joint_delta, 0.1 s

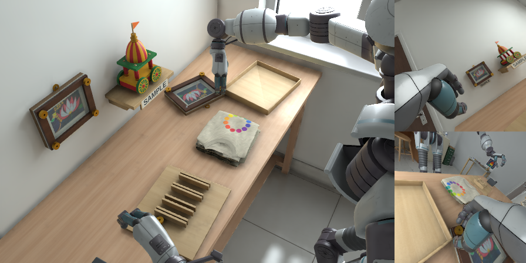R joints 90 45 -82 58 117 -87 -110, 749 -371 52, 0 1 -100, -44 90 1, 35, tips 22 30 153, 33 86 155, 9 86 155. L joints 122 113 -130 129 -81 -20 150, 534 473 247, 75 -15 -64, -63 13 -77, 24, tips 21 -35 153, 30 -80 155, 6 -80 155. Torso joints 489. Base. Camera 115 820 1112, 38 -60 -71, -85 -53 -1

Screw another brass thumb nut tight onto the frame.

R502495495495492498502501t500500500i500501500m500501500 L501499499499500500501499t500500500m500500500 B500500500
